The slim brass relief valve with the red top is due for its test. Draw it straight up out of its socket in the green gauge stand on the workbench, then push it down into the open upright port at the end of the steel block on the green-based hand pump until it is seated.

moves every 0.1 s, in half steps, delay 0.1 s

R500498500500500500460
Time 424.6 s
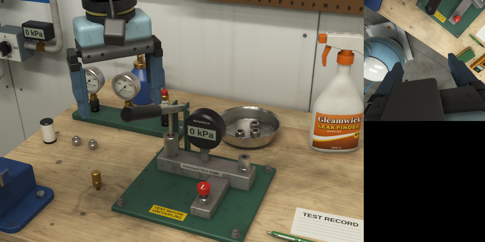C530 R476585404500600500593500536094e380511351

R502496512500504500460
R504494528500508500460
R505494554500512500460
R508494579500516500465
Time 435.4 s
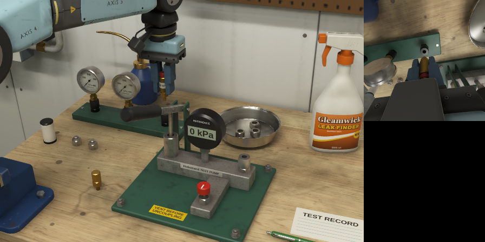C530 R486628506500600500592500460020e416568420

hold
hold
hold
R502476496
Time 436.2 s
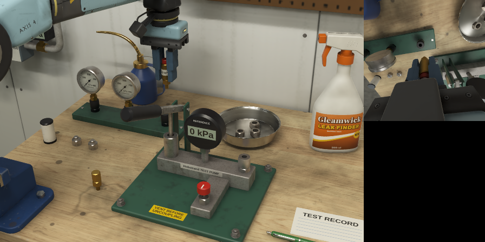C530 R491614499500600500592500460020e418565417

R557448417
R560464410
R562474409
R565486408
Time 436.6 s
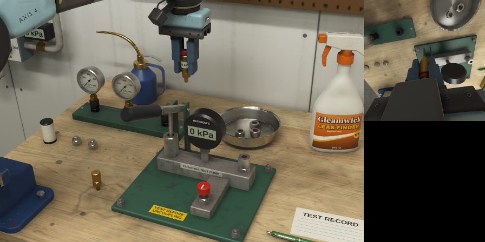C530 R504608480500600500592500460020e422558407

R564494405e528476444
R564502405
R564510405
R561524413
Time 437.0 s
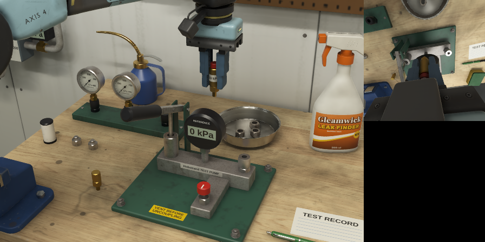C530 R518610460500600500592500460020e428554396

R557534417
R542544437
R529544458
R516536478
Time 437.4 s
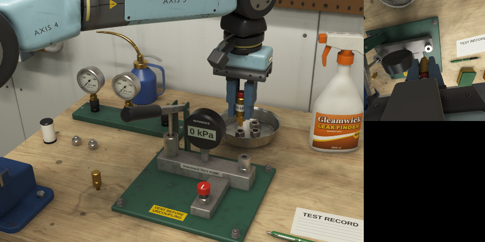C530 R526618449500600500592500460020e432554390

R507526490
hold
R500502500
hold
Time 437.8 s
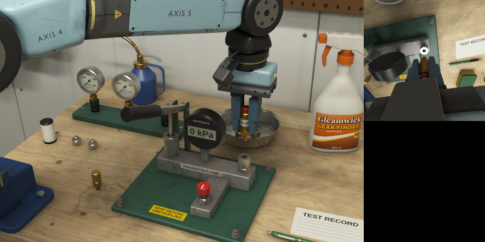C530 R526622448500600500592500460020e433554389

hold
R501510498
R501524498
R500532500
R498530499
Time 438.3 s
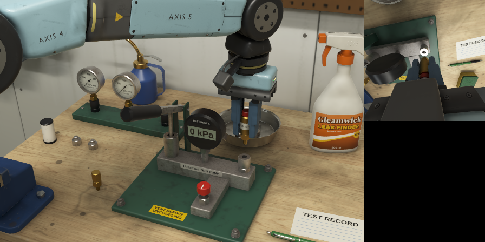C530 R526626448500600500592500460020e433554390

R500522500
R501514498
R500510500
R500510500
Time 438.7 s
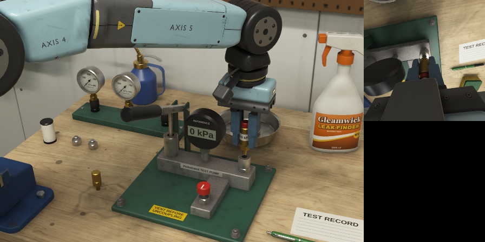C530 R526631448500600500592500460020e433555390

R500508500
R501508498
hold
hold
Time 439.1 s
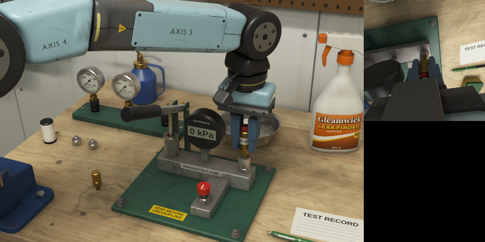C530 R526632448500600500592500460020e434555390

hold
R501512498
R501518498
R501524498
R501526498
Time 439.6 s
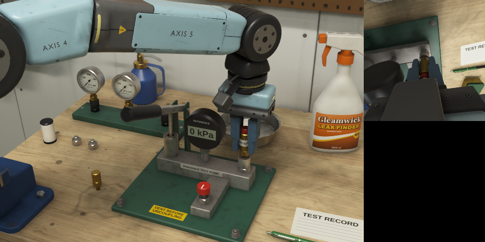C530 R526633448500600500592500460020e434555390

R501530498
R501532498
hold
hold
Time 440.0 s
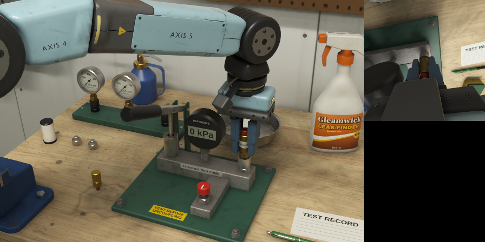C530 R526634448500600500592500460020e434556390

R500514500
R500506500
R500498500
R501492498
hold
hold
R500496500500500500500
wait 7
R500498500500500500517
hold
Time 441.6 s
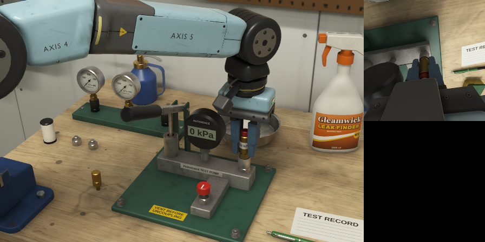C530 R526634448500600500592500460021e434556390

hold
hold
R501498498
hold
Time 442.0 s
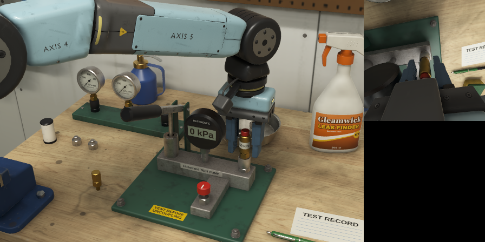C530 R526634448500600500592500460037e434556390

R501492498
R501472498
R501446498
R498422499
R500412500500500500540
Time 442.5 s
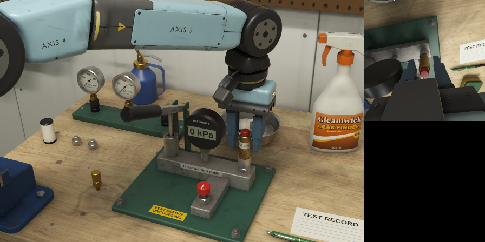C530 R526625448500600500592500460037e433554390

R500410500500500500540
R501420498500500500540
R501440498500500500540
R501462498500500500537
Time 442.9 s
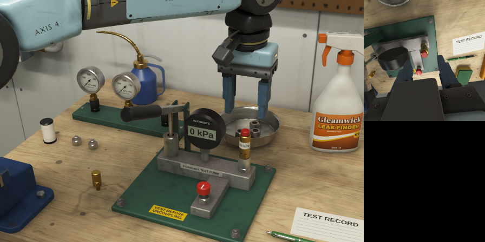C530 R526609448500600500592500460061e432553389

R500480500
hold
hold
hold
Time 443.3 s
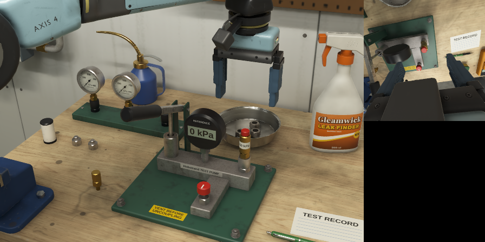C530 R526606448500600500592500460094e432553389

hold
hold
hold
hold
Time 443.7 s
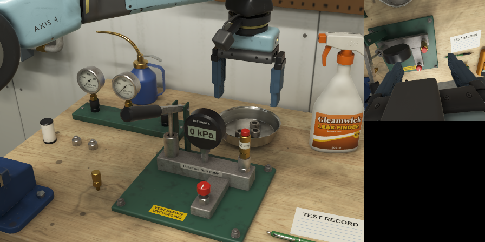C530 R526606448500600500592500460094e432553389

hold
hold
hold
hold
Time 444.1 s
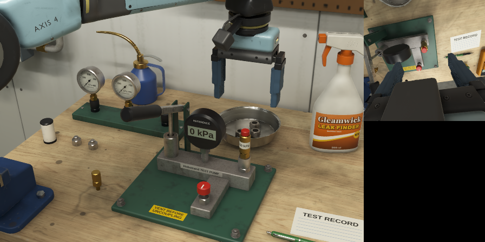C530 R526606448500600500592500460094e432553389

done
